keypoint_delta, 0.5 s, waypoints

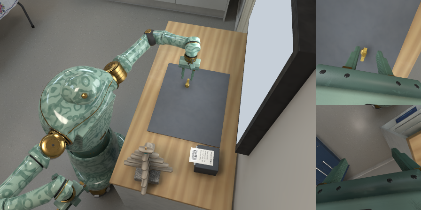R -360 1118 242, 0 100 0, 57 0 82, 110. L 155 1112 918, -6 98 -21, -97 -1 23, 41. Base. Camera 1239, -1 84 55, 100 1 0

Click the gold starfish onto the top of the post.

R500500500 L512541520501502509499501502 B500500500
